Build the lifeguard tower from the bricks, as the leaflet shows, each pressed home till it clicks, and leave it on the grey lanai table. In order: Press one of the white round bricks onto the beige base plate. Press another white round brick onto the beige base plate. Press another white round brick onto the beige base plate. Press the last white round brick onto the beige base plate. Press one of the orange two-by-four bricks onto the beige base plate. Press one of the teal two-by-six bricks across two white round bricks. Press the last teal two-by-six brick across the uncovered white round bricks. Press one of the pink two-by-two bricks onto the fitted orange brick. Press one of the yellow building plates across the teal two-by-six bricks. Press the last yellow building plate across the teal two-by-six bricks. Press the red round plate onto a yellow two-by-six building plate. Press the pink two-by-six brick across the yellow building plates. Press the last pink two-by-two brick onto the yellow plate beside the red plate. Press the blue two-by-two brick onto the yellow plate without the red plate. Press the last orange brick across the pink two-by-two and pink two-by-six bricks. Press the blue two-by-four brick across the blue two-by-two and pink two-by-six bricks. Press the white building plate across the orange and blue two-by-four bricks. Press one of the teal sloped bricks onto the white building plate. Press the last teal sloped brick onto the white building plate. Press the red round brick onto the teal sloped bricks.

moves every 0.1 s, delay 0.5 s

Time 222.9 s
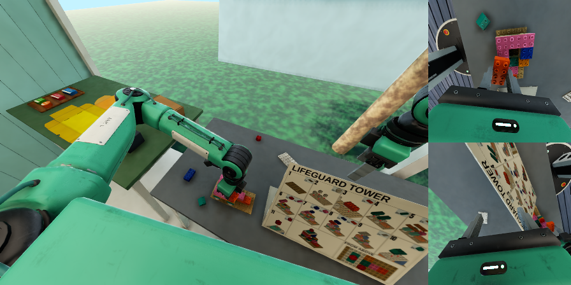C548 R610591306500600499427500432080e665564234 L522638306500600500564500577031e443567351 E515548

B505489528
B503493519
B502496511
hold
hold
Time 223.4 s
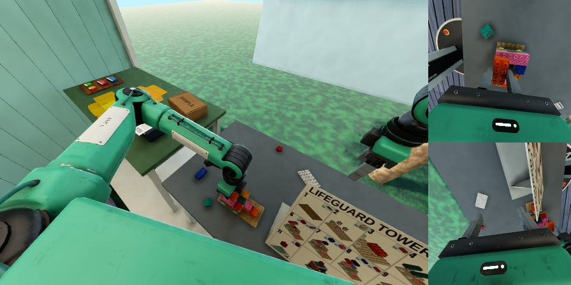C548 R610591306500600500427500432080e666564236 L522638306500600500564500577031e442567351 E515548

hold
hold
L501503498
L502508497
L501512497501501500500
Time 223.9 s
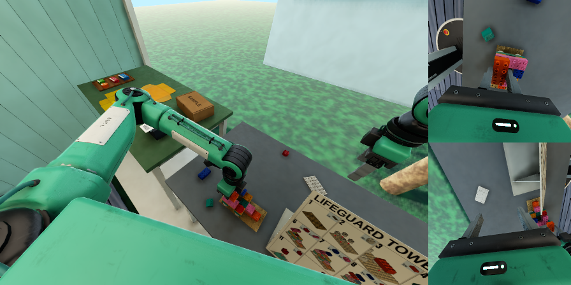C548 R610591306500600500427500432080e666564239 L522638306500600500564500577031e442567350 E515548

L500513499
L499510499
L499506500
L499503500
hold
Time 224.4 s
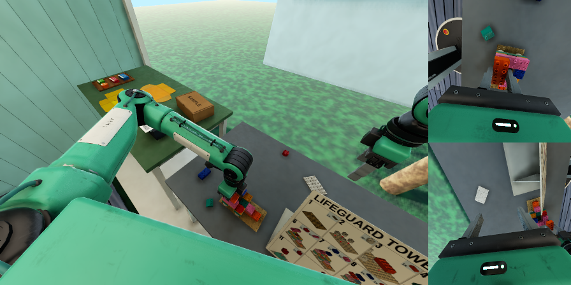C548 R610591306500600500427500432080e667564239 L523640306500600499564500577031e443568350 E515548

hold
hold
hold
hold
hold
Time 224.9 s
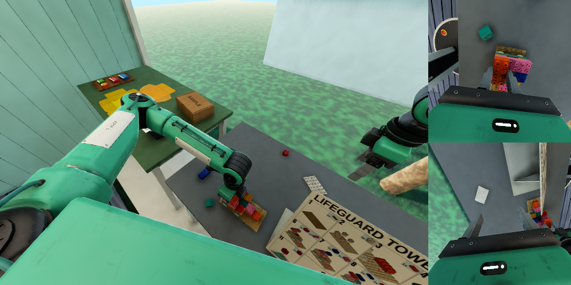C548 R610591306500600500427500432080e666564239 L523645306500600500565500576031e444571350 E515548

hold
L499500498
L500501497
L501503497
L501504498
L501505498
L501505498
L500508498
L499512499
L499515499
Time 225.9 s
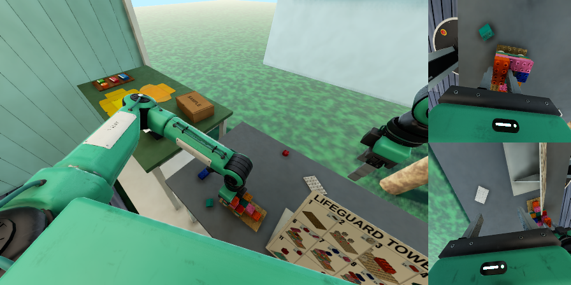C548 R610591306500600500427500432080e666564239 L524646305500600500565500576031e444572350 E515548

L499517499
hold
L499517499
hold
hold
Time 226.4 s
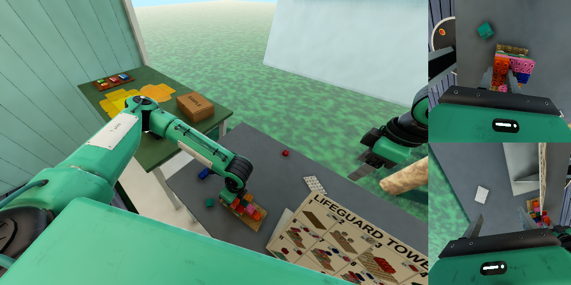C548 R610591306500600500427500432080e667564239 L524648305500600501565499576031e446574350 E515548

L499509499
L499501499500500500518
L499500499
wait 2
L499497499
L499490499
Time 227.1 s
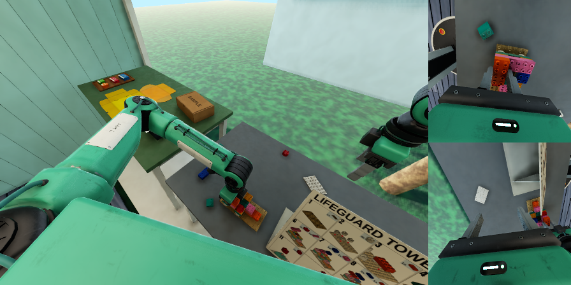C548 R610591307500600500427500432080e667564239 L525648305501600501565499576031e445574350 E515548

L498483500500498500500
L495479504499492500500
L490478510500485500500
L483483519500476500500e474489499
L478492526500470500500e466493497
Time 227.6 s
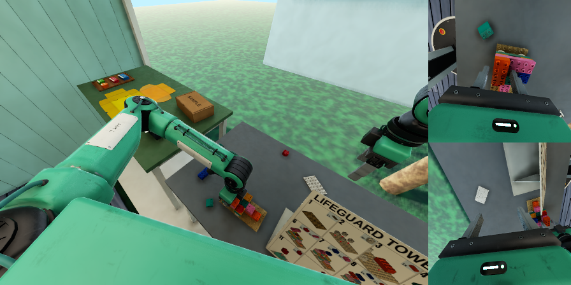C548 R610590306500600500427500432080e667564239 L524648305500600500565499576049e445574350 E515548

L476498529500467500500
L475501530500467500500
L475505530500467500500
L475508530500467500500
L475510529500468500500
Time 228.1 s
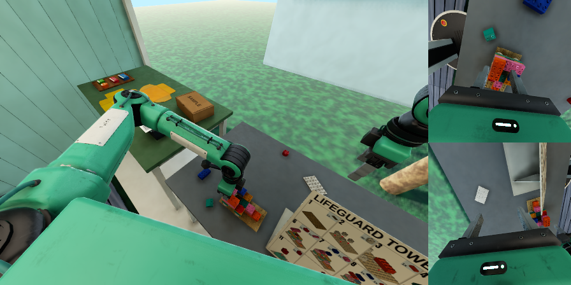C548 R610591306500600500427500432080e666564239 L520638309500600500546500589049e438568350 E515548

L476513529500468500500
L477518528500468500500e476505490
L478522526500470500500e480508490
L482524521501474500500e485512491
L487525515501480500500
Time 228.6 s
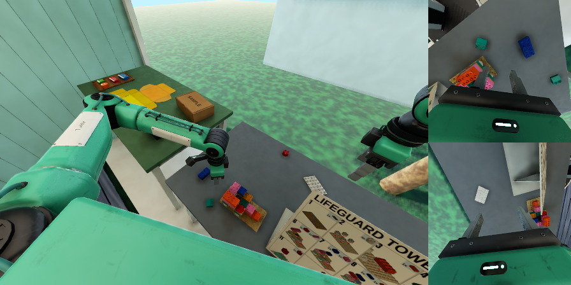C548 R610591306500600500427500432080e667564239 L507639326500600500484500599049e417569345 E515548

L493523508500489500500
L498519502500496500500
L499512500
L499506500
hold
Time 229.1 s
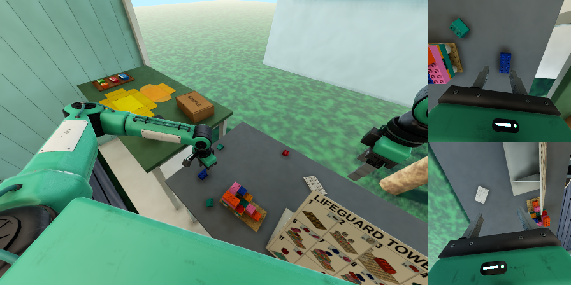C548 R610591306500600500427500432080e667564239 L496650341500600500433500574049e405574339 E515548

hold
hold
hold
L500499499
hold
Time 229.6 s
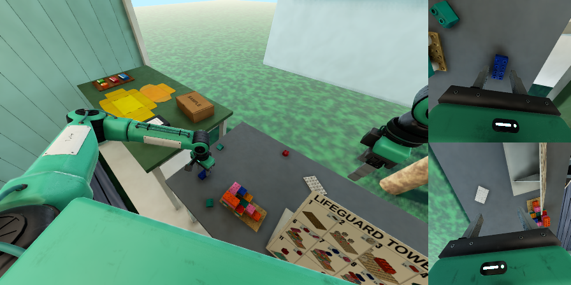C548 R610591306500600500427500432080e667564239 L494659343500600500425500567049e404579338 E515548

L500499499
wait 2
L501507501500501500500
L502514502501503500500
L501514501
L500510500
L500506499
L500503499
hold
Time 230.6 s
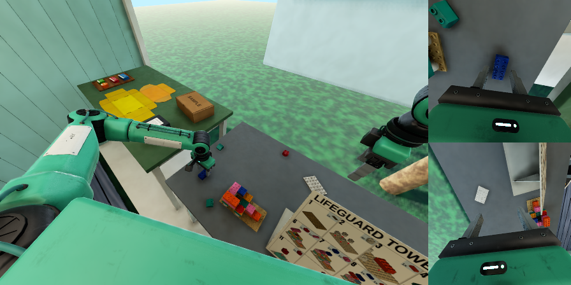C548 R610591306500600500427500432080e667564239 L494660343500600500426500567049e405580339 E515548

hold
L499499500500500499460
L499499500500500499460
L499499499500500500460
L500499499500500500490
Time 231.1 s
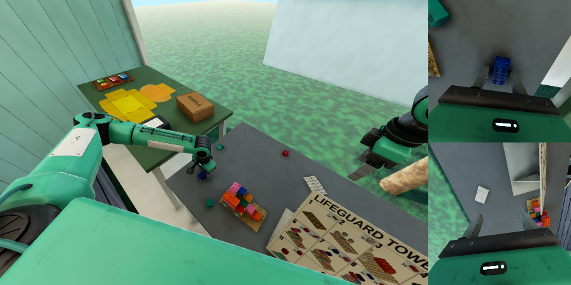C548 R610591306500600500427500432080e667564239 L495666344500600500427500569049e406582338 E515548

L500499499500500500490
L499499499500500500490
hold
hold
hold
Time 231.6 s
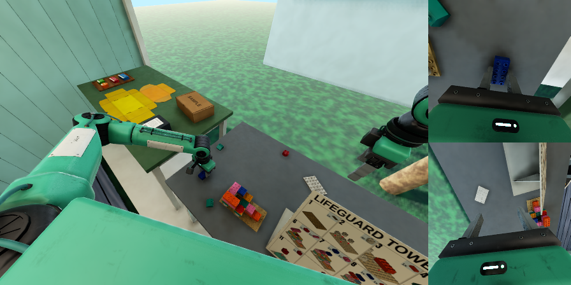C548 R610591306500600500427500432080e667564239 L495666344500600500427500569031e406582338 E515548

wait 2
L500491500
L500481499500501500500e500489503
L501471497500503500500e500484504
L504464495500507500500e502481505
L513462490500516500500
L521465485500525500500
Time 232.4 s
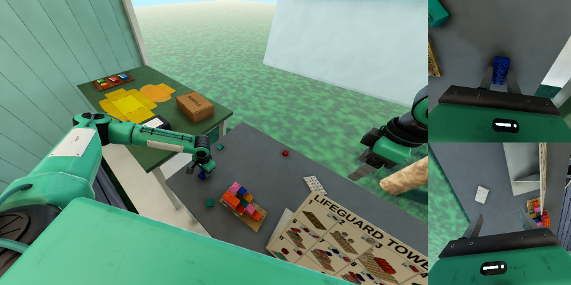C548 R610591306500600500427500432080e667564239 L495665344500600500427500569031e406582338 E515548

L526471482500530500500
L528477480500531500500
L530482478500532500500
L531486478500532500500
L531489478500532500500e538493510
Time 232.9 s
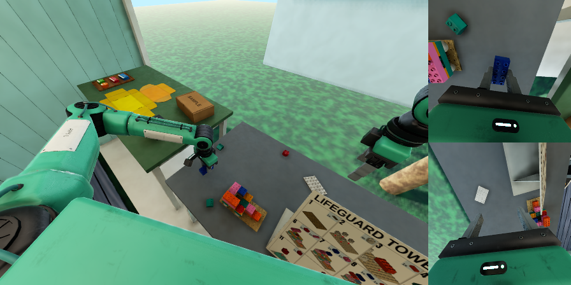C548 R610591306500600500427500432080e667564239 L499648341501600500441500581031e407574341 E515548

L531491478500533500500e538491509
L531495477500533500500
L530499478500533500500
L526503481500530499500
L520508485500526499500
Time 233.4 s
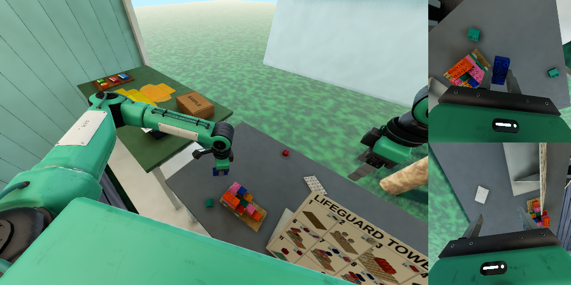C548 R610591306500600500427500432080e667564239 L515637330500600500498500600031e423569347 E515548

L511514491500516500500
L504517496500507500500
L500514499
L499509500
L499505499
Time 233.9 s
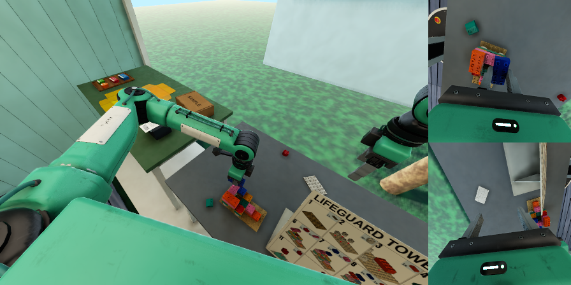C548 R610591306500600500427500432080e666564239 L530636320500600500551500586031e444567350 E515548

L499502499
hold
hold
hold
hold
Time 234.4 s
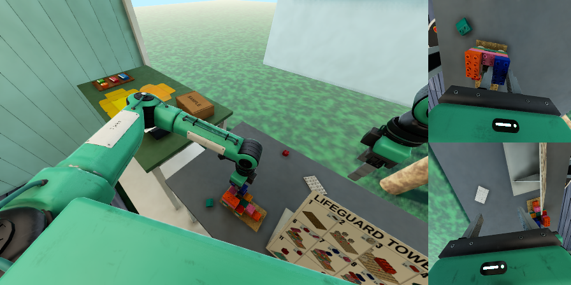C548 R610591306500600500427500432080e666564239 L534644317500600500564500577031e448571350 E515548

hold
L498499500
hold
hold
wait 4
L500500499
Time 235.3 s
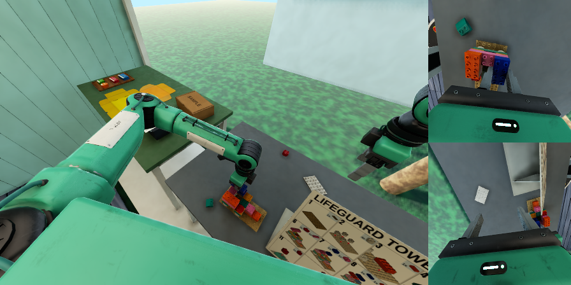C548 R610591306500600500427500432080e666564239 L534645317500600500564500577031e448571350 E515548

L500502499500501500500
L500503498
L501504498
L502505498
L501505498
L500507498
L499512499e503504499
L499516499
L499520499
